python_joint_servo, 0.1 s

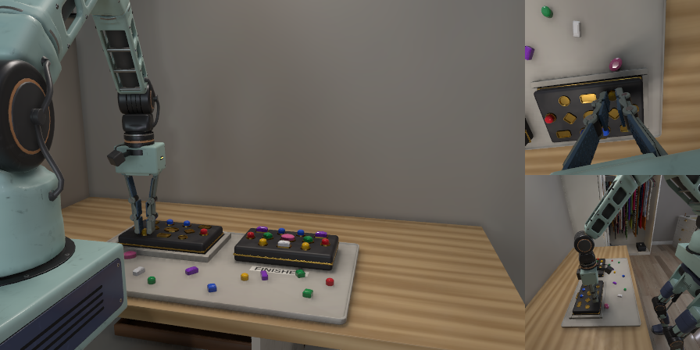R joints -10 50 4 87 -5 44 9, 576 129 69, 0 0 -100, -12 99 0, 14. Torso joints 415. Base. Camera -350 -375 417, 95 23 -23, 24 -97 0
arm.servo_j([-0.183, 0.868, 0.072, 1.512, -0.082, 0.765, 0.165])
arm.gripper.move(0.014)
torso.move(0.415)
base.move(0.000, 0.000, 0.000)

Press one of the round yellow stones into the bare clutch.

arm.servo_j([-0.184, 0.904, 0.070, 1.500, -0.083, 0.747, 0.165])
arm.gripper.move(0.000)
torso.move(0.414)
